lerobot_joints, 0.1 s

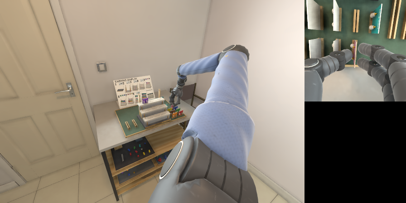R joints 23 110 -56 72 -54 34 105, 378 -1074 76, 20 7 -98, 81 -57 12, 9, tips 0 -17 177, 15 15 178, -15 15 178. Torso joints 611. Base. Head -62 28. Camera 94 -91 654, 41 -77 -48, -88 -47 0
{"j1.pos": 22.9, "j2.pos": 109.7, "j3.pos": -56.0, "j4.pos": 72.2, "j5.pos": -53.9, "j6.pos": 34.3, "j7.pos": 104.9, "grip.pos": 6, "thumb_x.pos": 0.0, "thumb_y.pos": -16.8, "thumb_z.pos": 176.9, "index_x.pos": 15.2, "index_y.pos": 14.7, "index_z.pos": 177.8, "middle_x.pos": -15.2, "middle_y.pos": 14.9, "middle_z.pos": 178.3, "t1.pos": 610.6, "forward.pos": 0.0, "left.pos": 0.0, "turn_left.pos": 0.0, "pan.pos": -62.1, "tilt.pos": 28.4}

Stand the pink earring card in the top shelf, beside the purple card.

{"j1.pos": 23.2, "j2.pos": 109.3, "j3.pos": -56.6, "j4.pos": 72.3, "j5.pos": -53.4, "j6.pos": 33.9, "j7.pos": 105.1, "grip.pos": 6, "thumb_x.pos": 0.0, "thumb_y.pos": -16.8, "thumb_z.pos": 177.0, "index_x.pos": 15.2, "index_y.pos": 14.8, "index_z.pos": 177.8, "middle_x.pos": -15.2, "middle_y.pos": 14.8, "middle_z.pos": 178.4, "t1.pos": 610.7, "forward.pos": 0.0, "left.pos": 0.0, "turn_left.pos": 0.0, "pan.pos": -62.0, "tilt.pos": 28.4}
